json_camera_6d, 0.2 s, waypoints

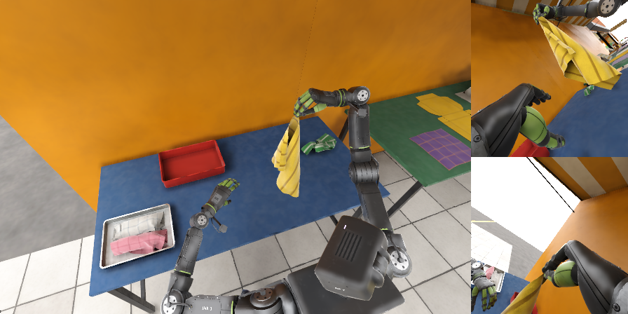R 235 -161 839, -73 51 45, -67 -45 -59, 0, tips 13 43 124, 21 48 125, 7 50 127, -12 47 122, -28 49 109. L -12 169 1068, 45 -4 89, -36 91 22, 83, tips 15 3 124, 21 -95 127, 4 -96 125, -12 -97 121, -27 -95 107. Base. Camera 1909, -2 -67 -74
{"right": {"position": [0.235, -0.161, 0.839], "rotation": [0.102, 0.731, -0.675, -0.672, -0.449, -0.589], "gripper": 0.000, "thumb": [0.013, 0.043, 0.124], "index": [0.021, 0.048, 0.125], "middle": [0.007, 0.050, 0.127], "ring": [-0.012, 0.047, 0.122], "little": [-0.028, 0.049, 0.109]}, "left": {"position": [-0.012, 0.169, 1.068], "rotation": [0.815, 0.423, -0.395, -0.362, 0.906, 0.221], "gripper": 0.083, "thumb": [0.015, 0.003, 0.124], "index": [0.021, -0.095, 0.127], "middle": [0.004, -0.096, 0.125], "ring": [-0.012, -0.097, 0.121], "little": [-0.027, -0.095, 0.107]}, "base": [0.000, 0.000, 0.000]}

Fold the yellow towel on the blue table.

{"right": {"position": [0.235, -0.161, 0.838], "rotation": [0.103, 0.732, -0.674, -0.672, -0.448, -0.589], "gripper": 0.000, "thumb": [0.020, 0.077, 0.105], "index": [0.018, 0.029, 0.116], "middle": [0.005, 0.037, 0.120], "ring": [-0.012, 0.047, 0.122], "little": [-0.028, 0.049, 0.109]}, "left": {"position": [-0.012, 0.169, 1.068], "rotation": [0.815, 0.422, -0.396, -0.361, 0.906, 0.223], "gripper": 0.083, "thumb": [0.015, 0.003, 0.124], "index": [0.021, -0.099, 0.125], "middle": [0.004, -0.095, 0.126], "ring": [-0.013, -0.097, 0.121], "little": [-0.028, -0.096, 0.106]}, "base": [-0.001, -0.008, 0.000]}
